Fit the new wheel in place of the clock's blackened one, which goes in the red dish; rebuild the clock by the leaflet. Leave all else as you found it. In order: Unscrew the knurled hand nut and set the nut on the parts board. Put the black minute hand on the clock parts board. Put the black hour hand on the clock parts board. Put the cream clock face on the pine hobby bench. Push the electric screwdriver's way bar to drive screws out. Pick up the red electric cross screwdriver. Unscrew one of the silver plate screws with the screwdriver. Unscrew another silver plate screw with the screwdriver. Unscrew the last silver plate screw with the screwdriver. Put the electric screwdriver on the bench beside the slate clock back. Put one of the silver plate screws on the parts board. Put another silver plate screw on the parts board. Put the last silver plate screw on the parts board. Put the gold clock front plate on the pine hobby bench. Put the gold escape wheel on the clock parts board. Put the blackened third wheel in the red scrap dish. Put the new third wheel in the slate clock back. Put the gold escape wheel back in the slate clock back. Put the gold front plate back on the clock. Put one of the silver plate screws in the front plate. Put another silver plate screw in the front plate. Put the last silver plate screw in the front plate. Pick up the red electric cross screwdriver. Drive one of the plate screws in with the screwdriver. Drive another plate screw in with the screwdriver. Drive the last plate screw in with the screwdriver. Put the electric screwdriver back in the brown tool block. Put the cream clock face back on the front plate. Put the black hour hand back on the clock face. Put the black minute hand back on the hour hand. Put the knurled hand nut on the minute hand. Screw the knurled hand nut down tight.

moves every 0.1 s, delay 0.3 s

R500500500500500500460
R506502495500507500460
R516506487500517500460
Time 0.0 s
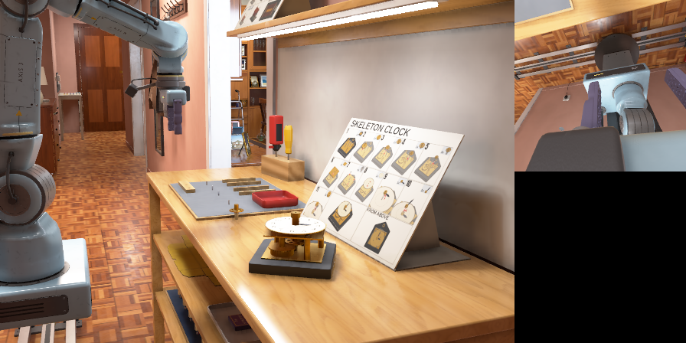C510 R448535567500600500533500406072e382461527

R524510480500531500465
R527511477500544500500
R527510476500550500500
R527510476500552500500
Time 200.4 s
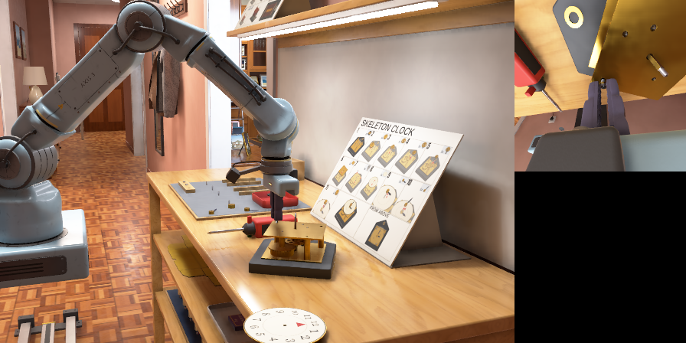C510 R509577523500600500532500405008e444477526

hold
hold
hold
R500501500500500500510
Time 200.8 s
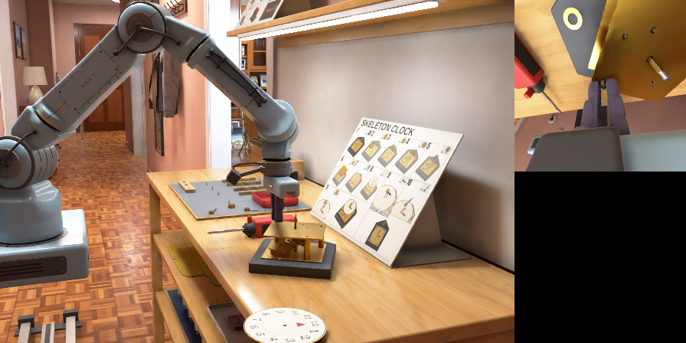C510 R510578523500600500532500405008e444478526

R500501501500500500508
R500500501
R499497502
R498487504
R496477509
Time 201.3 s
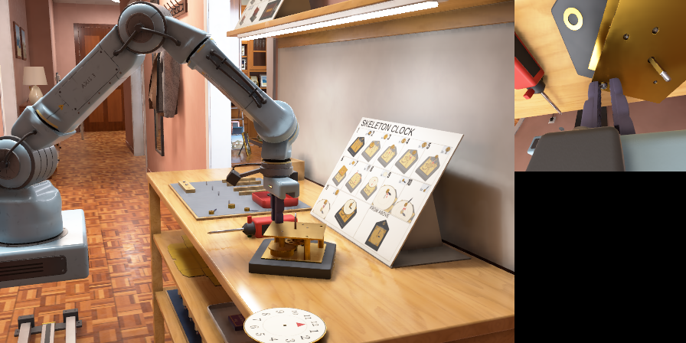C510 R509579523500600500532500405016e444478526

R491480521
R485489535
R480498547
R476502555
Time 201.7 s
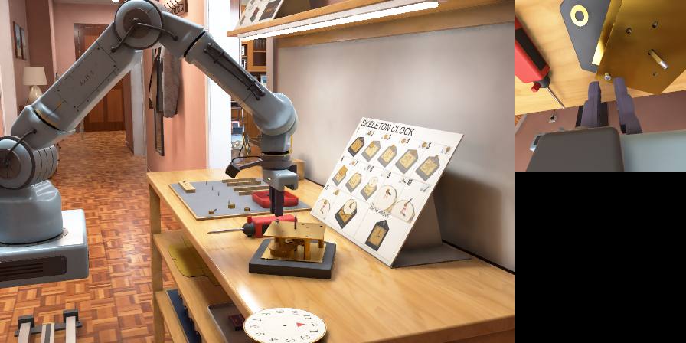C510 R509573525500600500532500405016e442475527

R474505558
R474505558
R474505557
R474505558
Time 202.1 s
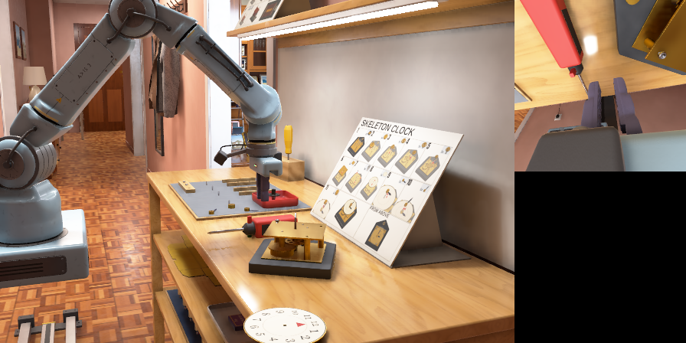C510 R500571544500600500532500405016e436470537

R475505557
R475505557
R474505558
R474505558
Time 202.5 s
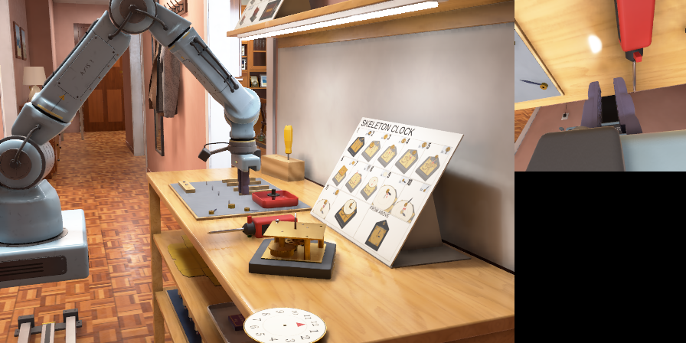C510 R489573569500600500532500405016e432467550

R474505558501500500500
R475505557
R474504557
R474505557
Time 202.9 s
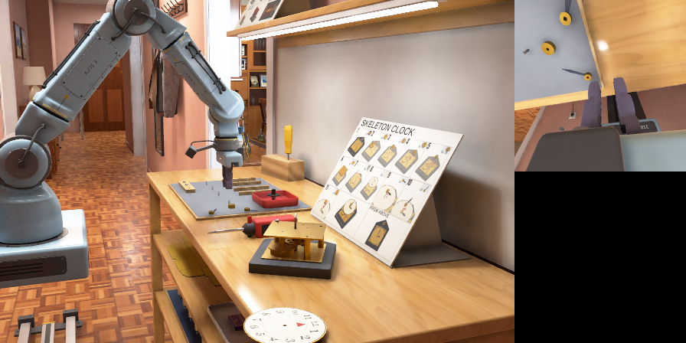C510 R477575594500600500532500405016e428467564

R474505556
R474505558
R474504558
R474505558
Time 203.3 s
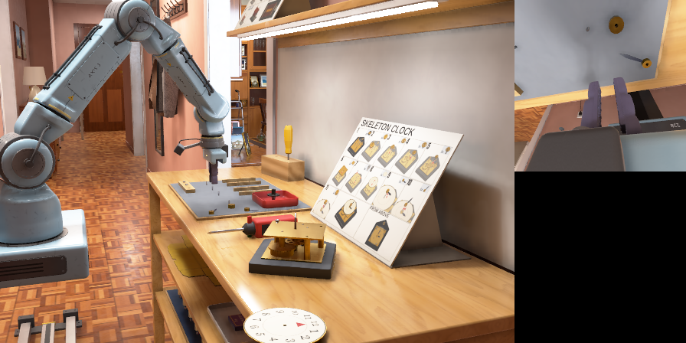C510 R466577619500600500532500405016e424470578

R474505557
R474505558
R474505557
R476505552
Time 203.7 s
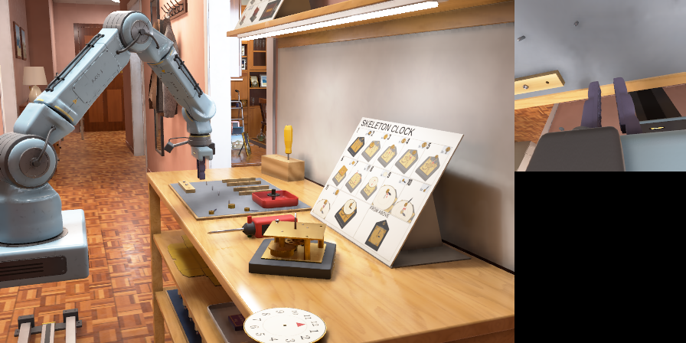C510 R455580644500600500532500405016e419476593

R481503542
R487502529
R494501514
R498501505
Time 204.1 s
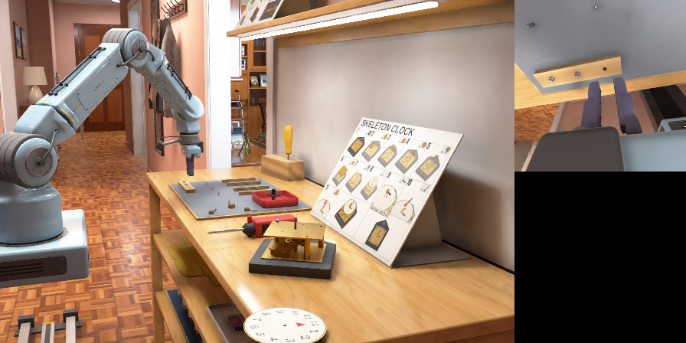C510 R444582668500600500532500405016e413486607

hold
hold
R501507499
R501515498
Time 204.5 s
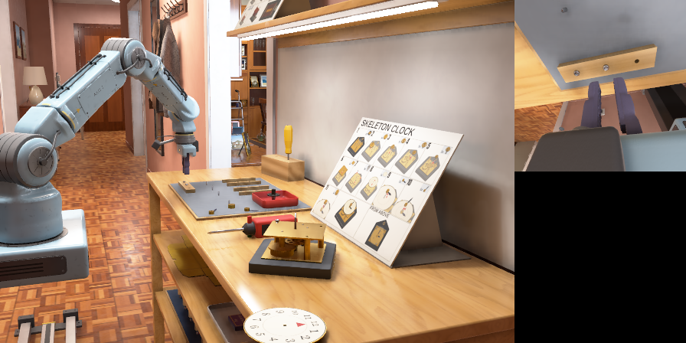C510 R440582676500600500532500405016e411490612

R501519498
R500517499
R501513499
R501509499
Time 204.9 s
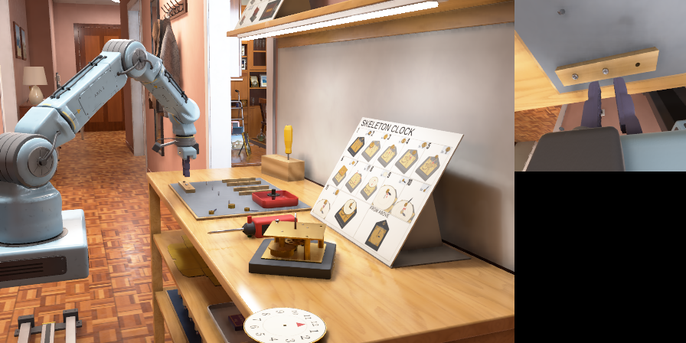C510 R441585676500600500532500405016e411492613

hold
hold
hold
R500500499500500500484
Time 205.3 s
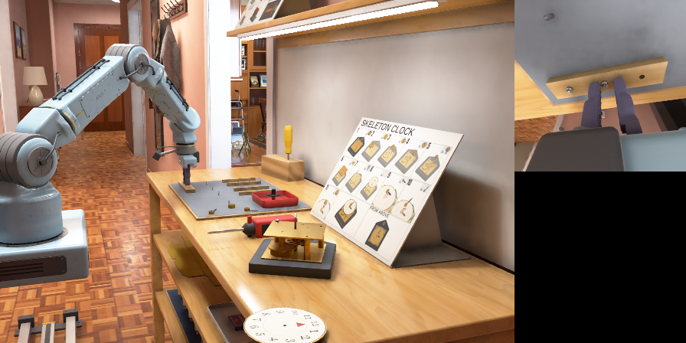C510 R441591675500600500532500405016e413494614

hold
hold
hold
hold
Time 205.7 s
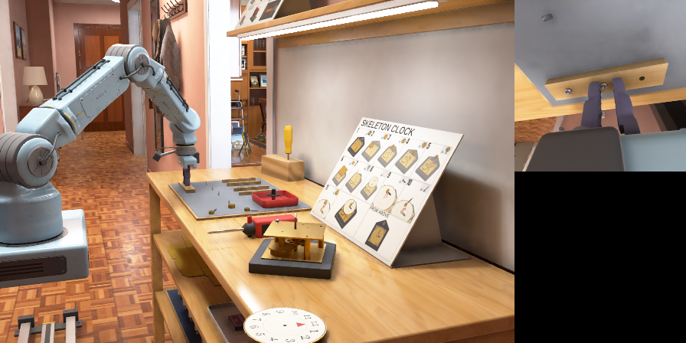C510 R441592675500600500532500405010e413494614

hold
R500491499e502495495
R502481497
R507479488
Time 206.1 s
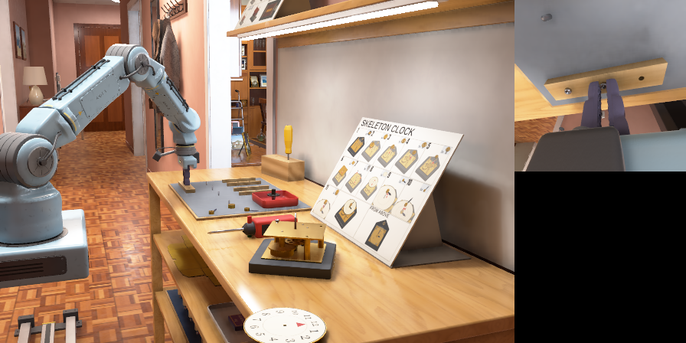C510 R441592675500600500532500405007e413494614

R513483477
R522489463
R528493453
R531496447
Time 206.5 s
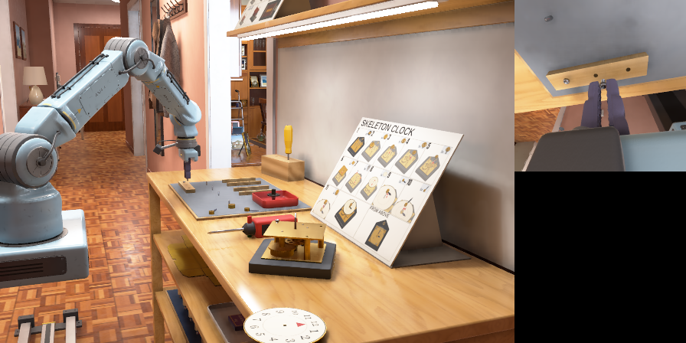C510 R443585671500600500532500405007e413490610

R531496445
R531496446
R531496447
R531496446
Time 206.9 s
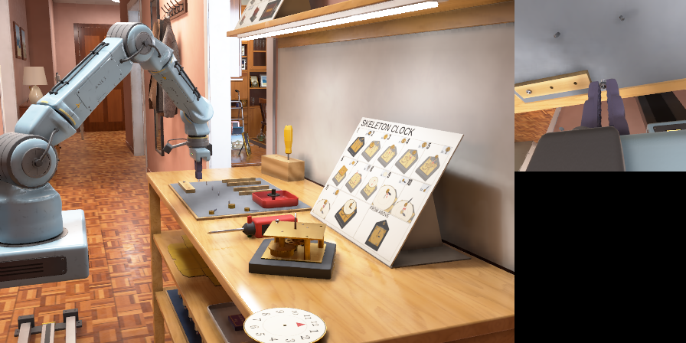C510 R455582651500600501532501405007e419481598

R531495446
R531496446
R531496446
R531496446
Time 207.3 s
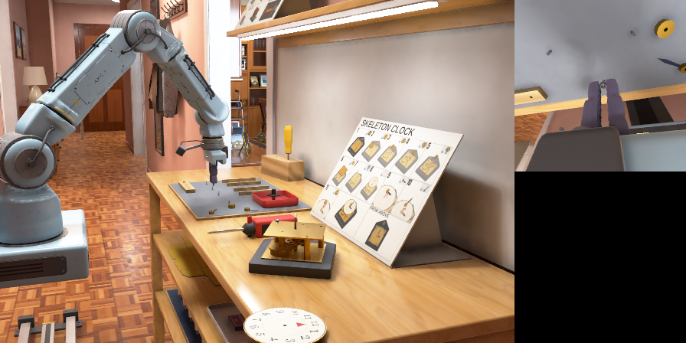C510 R468580628500600501532501405007e425475585

R531496447
R530496447
R530496447
R531496445
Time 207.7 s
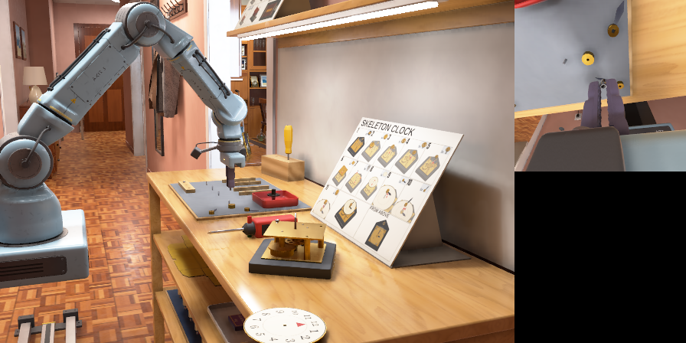C510 R482578604500600501532501405007e431473571

R531496446
R531496446499500500500
R531496447
R531496446
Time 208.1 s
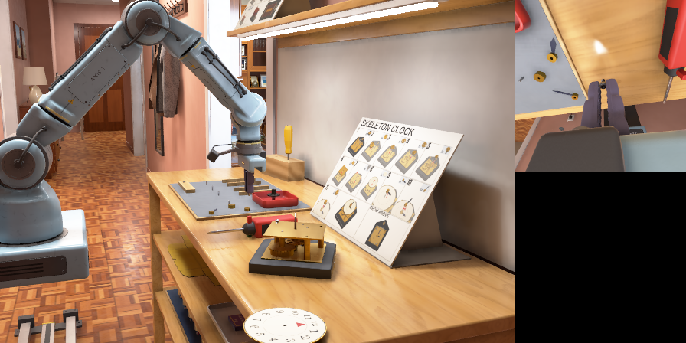C510 R495576581500600501532501405007e437473558

R531496446
R531496446
R530496447
R531496446
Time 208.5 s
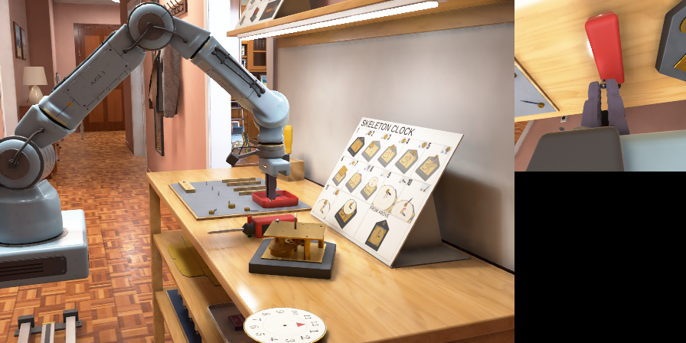C510 R509574557500600500532500405007e443476546

R531496446
R528497450
R525498455
R518503469
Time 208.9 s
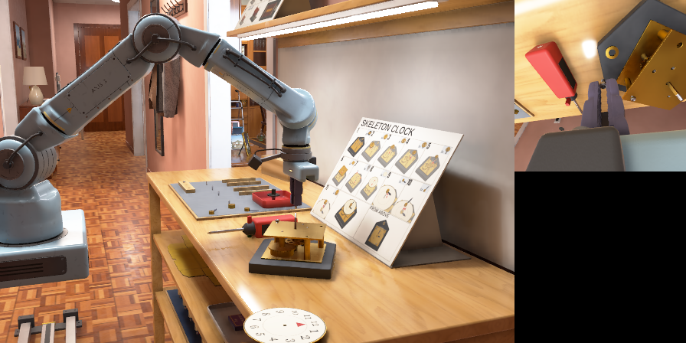C510 R522573534500600500532500405007e449483534

R510509482
R504507494
hold
hold
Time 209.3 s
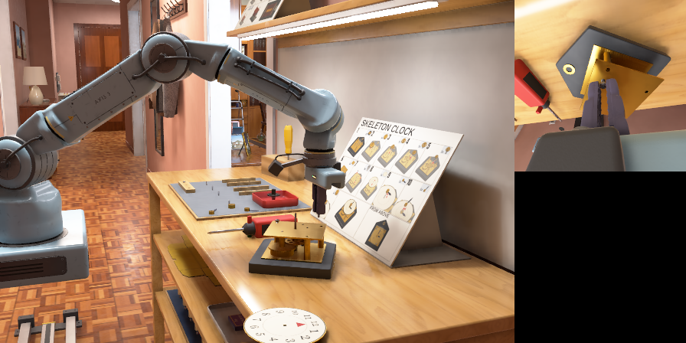C510 R532573518500600500532500405007e455492525

R500500500
R500501500
R500504500
R500507500
R500506500
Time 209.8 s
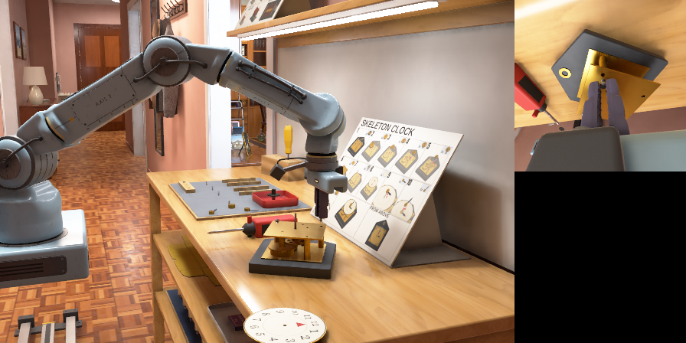C510 R532574517500600500532500405007e456494524

R500504500
R500502500
hold
hold
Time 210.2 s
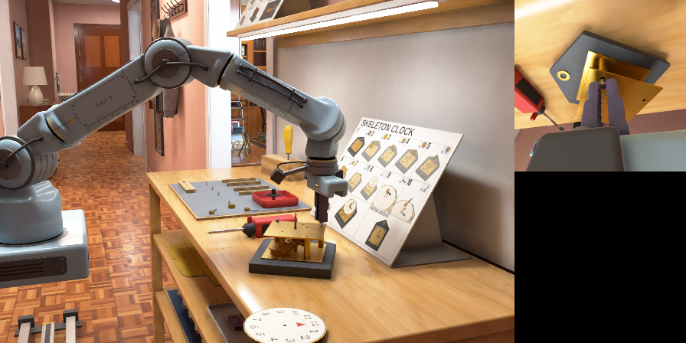C510 R532577517500600500532500405007e457495524

R500502500
R500505500
hold
hold
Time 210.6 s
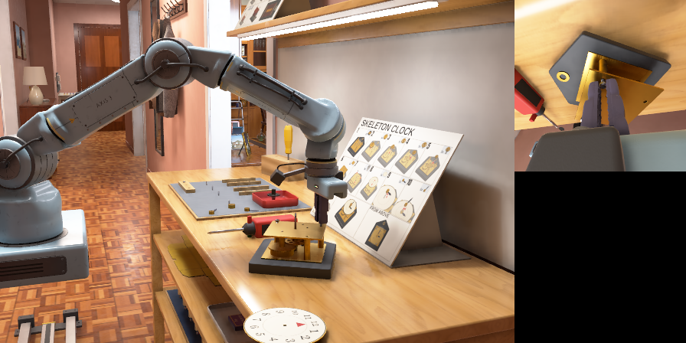C510 R532577517500600500532500405007e457495524

hold
hold
R499501500500500500510
R500501500500500500508
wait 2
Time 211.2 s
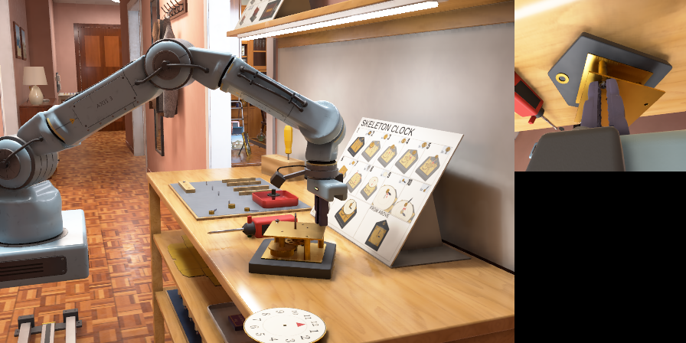C510 R532578517500600500532500405007e457496523

hold
R500500501
R499498502
R498487504
R496477507
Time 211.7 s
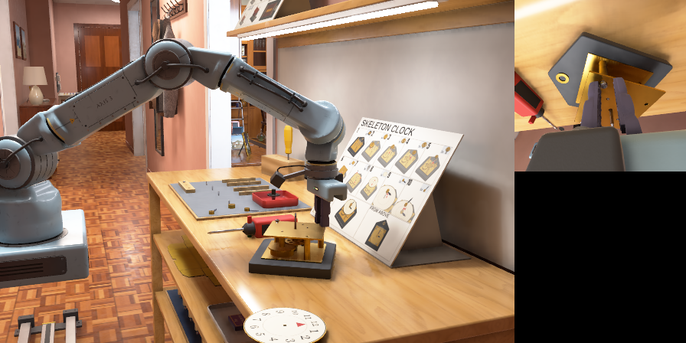C510 R532578517500600500532500405016e457496524

R489479519
R482489533e486477513
R476497545
R471502552
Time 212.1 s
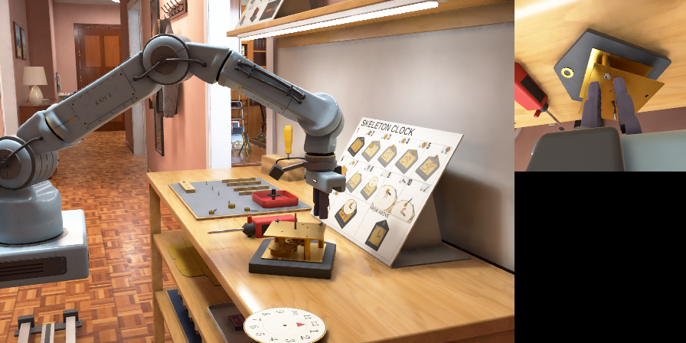C510 R531573519500600500532500405016e455493525

R469504555
R470504555
R470504555
R469504555
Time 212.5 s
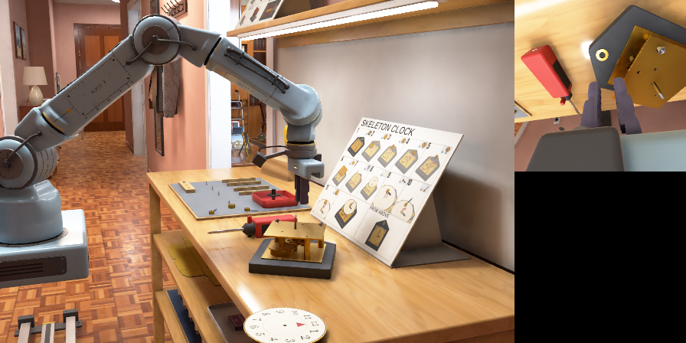C510 R521571537500600500532500405016e449482533

R469504554
R469504556
R470504556
R470504554
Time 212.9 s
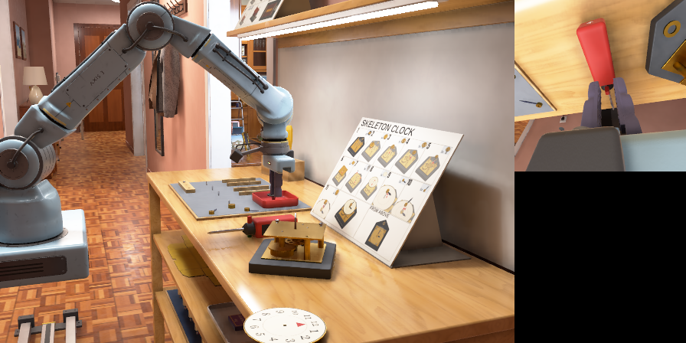C510 R508573560500600500532500405016e442475545

R470504554
R470504555
R469505555
R469505554
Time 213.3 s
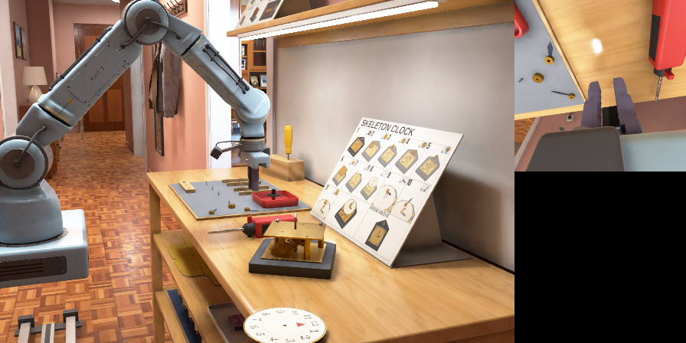C510 R494574584500600500532500405016e436472558

R469504556
R470504556501500500500
R470504554
R469504555
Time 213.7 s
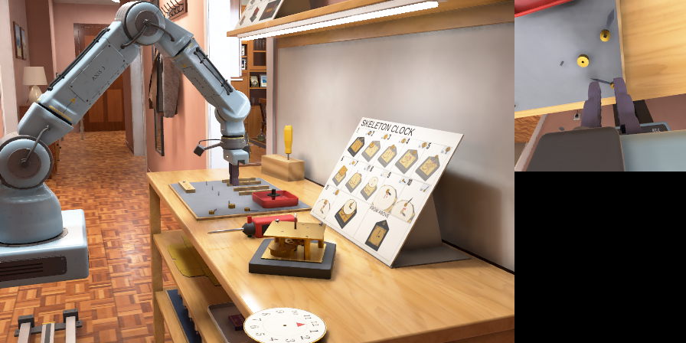C510 R481576608500600500532500405016e431472571

R469505555
R470504554
R469504555
R468504556
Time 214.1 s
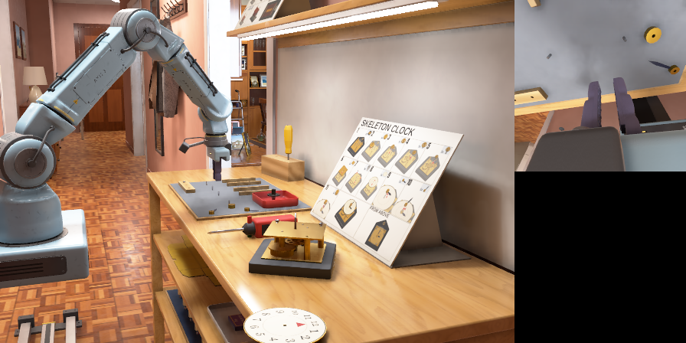C510 R467578632500600500532500405016e425475585

R469504555
R469504555
R469504554
R472504550
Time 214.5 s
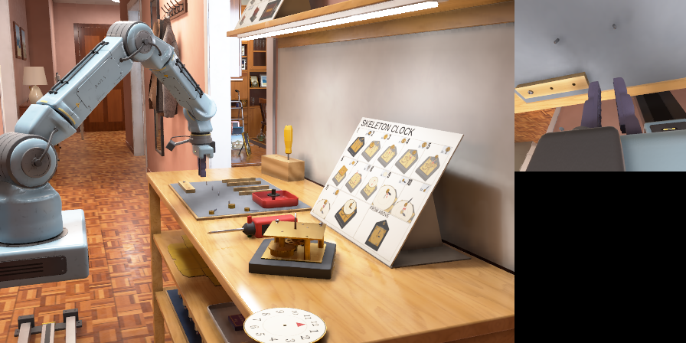C510 R454580656500600500532500405016e418482599

R477504540
R484503527
R492501514
hold
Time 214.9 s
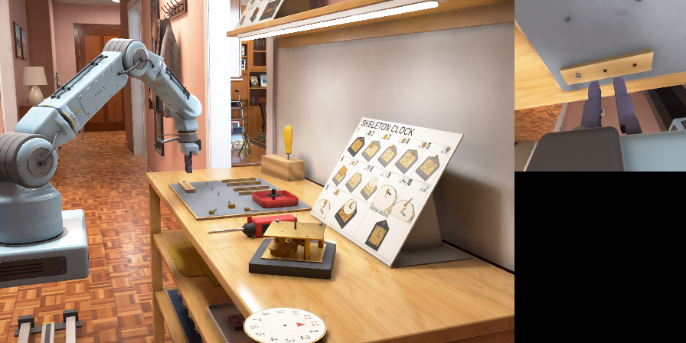C510 R441581679500600500532500405015e411492613

hold
hold
R501507500
R502515499
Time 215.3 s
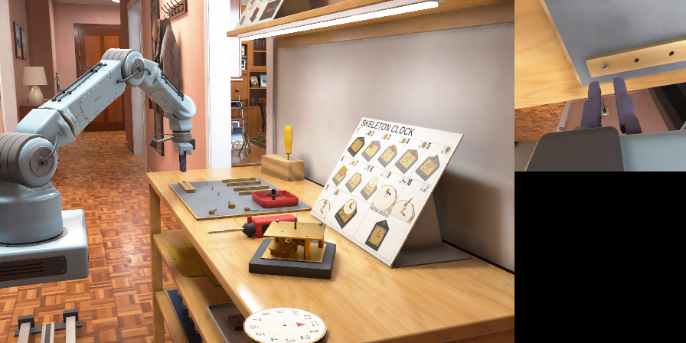C510 R437582687500600500532500405016e409497618

R502518499
R501516500
R500513499
R500510498
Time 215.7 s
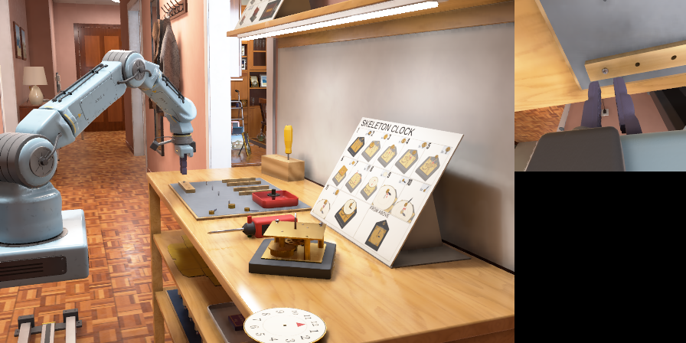C510 R437586686500600500532500405016e409499618

hold
R500501500
hold
hold
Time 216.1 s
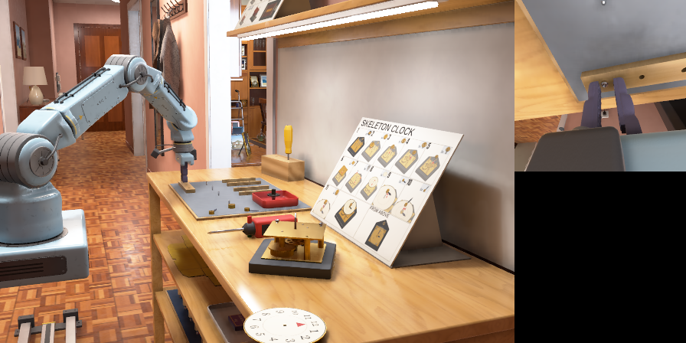C510 R437591686500600500532500405016e410501619

hold
R500500500500500500484
R501500499
hold
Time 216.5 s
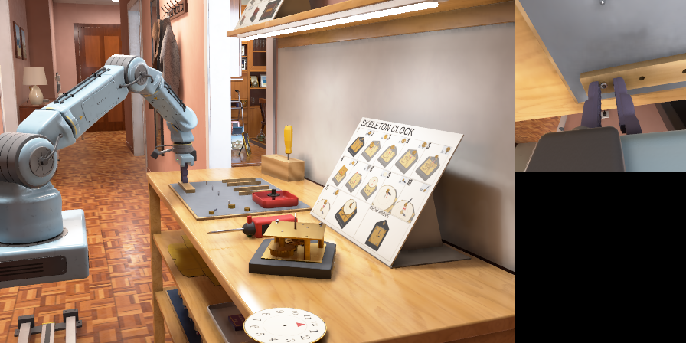C510 R437592686500600500532500405016e410501619

hold
hold
hold
R500490499
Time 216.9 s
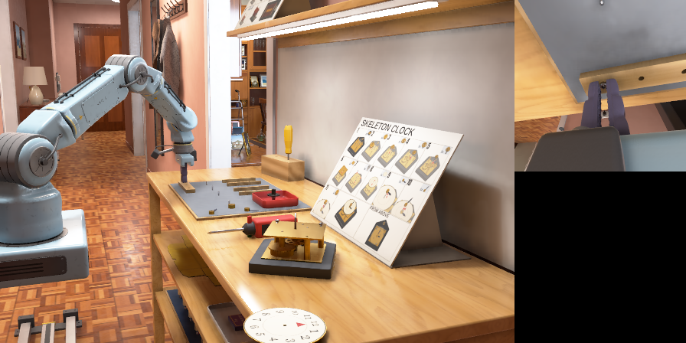C510 R437592686500600500532500405007e410501619

R501481497e502489492
R506478487
R512483476
R518487461
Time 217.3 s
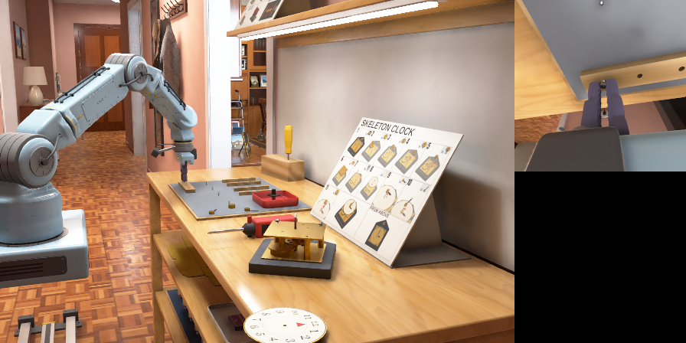C510 R438589685500600500532500405007e410500619

R523492450
R526494444
R526494444
R526494445
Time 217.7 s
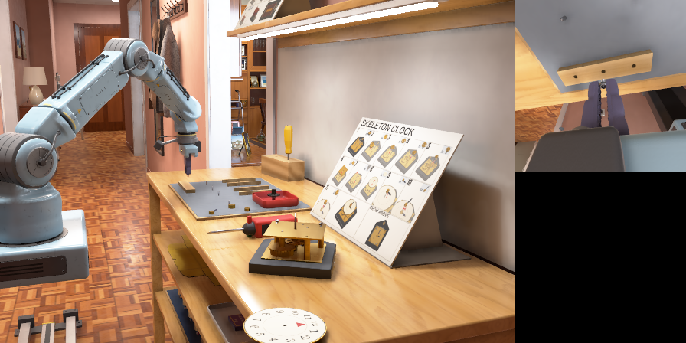C510 R444582673500600501532500405007e413490611

R526494444
R526494444
R526494444
R526495444
